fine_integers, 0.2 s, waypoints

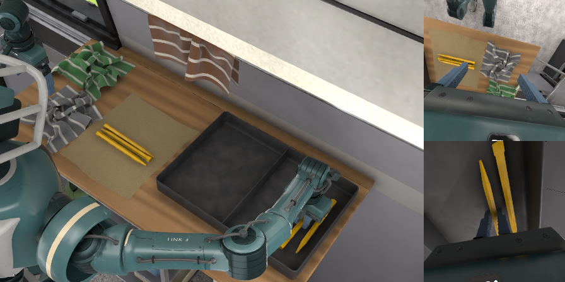R 503 -485 18, 0 -1 -100, -5 -100 1, 14. L 316 230 244, 0 0 -100, 0 100 0, 110. Base. Camera -255 -763 1290, 51 38 -78, 60 -80 0
50260,-48463,1760,31344,-716,-41,1367,31581,22958,24367,-28,31383,9,11000,0,0,0

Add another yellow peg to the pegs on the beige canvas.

50260,-48463,5760,31364,-631,-53,861,31633,23012,24453,-29,31412,-17,11000,24,16,3
